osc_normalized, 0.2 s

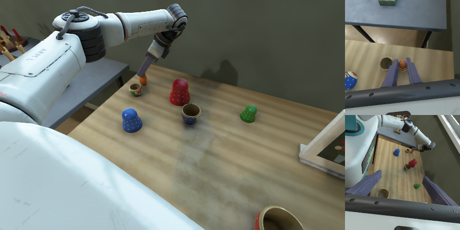R 270 -146 410, 25 74 -62, 94 -4 34, 128. L 552 476 78, -23 53 -82, 92 40 0, 25. Base. Head 33 48. Camera 136 43 448, 56 36 -75, 55 -84 0

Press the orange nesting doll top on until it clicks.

[0.000, 0.000, 0.000, 0.000, 0.000, 0.000, -1.00, -0.012, 0.002, 0.076, 0.000, -0.001, -0.187, 0.81, 0.000, 0.000, 0.000, 0.000, 0.000]
